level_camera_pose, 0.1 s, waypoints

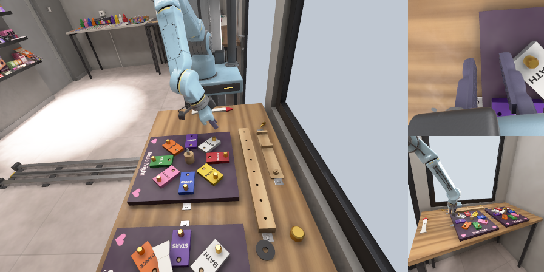R -5 418 609, 43 90 6, 13 0 -99, 24. Base. Camera 471, -6 62 78, 99 10 0
R499604402543590506513500401024 B500500500

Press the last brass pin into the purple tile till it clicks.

R513606406535593512532500405024 B500501500
